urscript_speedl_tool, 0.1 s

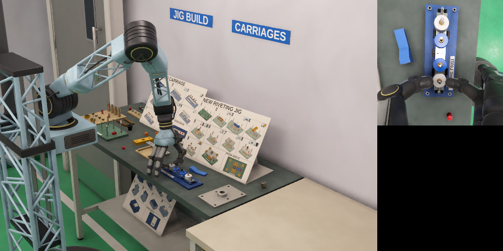R -79 980 2000, 12 97 -19, -80 -2 -60, 24, tips 0 -26 158, 30 96 176, 0 21 160, -30 97 176. Base. Camera 1011, 0 36 93, 100 0 0

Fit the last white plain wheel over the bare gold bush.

speedl(in_tool([-0.005, 0.003, 0.007, 0.00, 0.00, 0.00]), a=5)
rq_move(240)
set_thumb([0.000, 0.000, 0.000])
set_index([0.000, 0.000, 0.000])
set_middle([0.000, 0.000, 0.000])
set_ring([0.000, 0.000, 0.000])
set_base([0.000, 0.000, 0.00])
